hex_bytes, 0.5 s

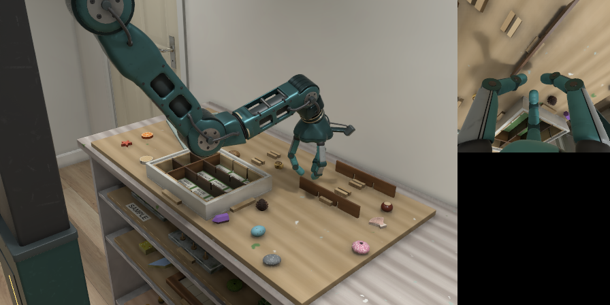R 211 588 1068, -1 100 -7, -64 -6 -77, 28, tips 0 -22 153, 20 11 153, -19 11 152. Base. Camera 694, 0 45 90, 100 1 0

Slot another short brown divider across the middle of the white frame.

A3774293389377EA45CEF800800800800800800800800800800800800
